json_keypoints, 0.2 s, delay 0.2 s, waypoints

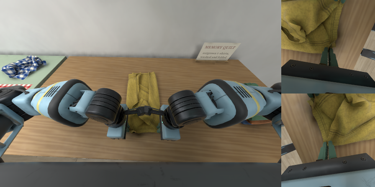R 340 -82 816, 6 14 -99, 100 -5 5, 6. L 343 60 816, 5 -15 -99, -100 4 -5, 4. Base. Head 0 52. Camera 212 0 1228, 62 0 -79, 0 -100 0
{"right": {"points": [332.8, -98.7, 934.4, 327.3, -81.1, 815.1, 352.8, -82.4, 816.5]}, "left": {"points": [337.4, 77.6, 934.5, 330.7, 60.7, 815.3, 355.0, 59.7, 816.5]}, "base": [0.0, 0.0, 0.000], "head": [0.001, 0.906]}

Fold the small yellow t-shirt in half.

{"right": {"points": [334.7, -96.6, 932.6, 332.3, -80.6, 813.3, 352.3, -81.6, 814.4]}, "left": {"points": [338.7, 77.2, 932.3, 331.3, 60.9, 813.0, 356.9, 59.7, 814.3]}, "base": [-0.2, 0.2, 0.000], "head": [0.004, 0.906]}
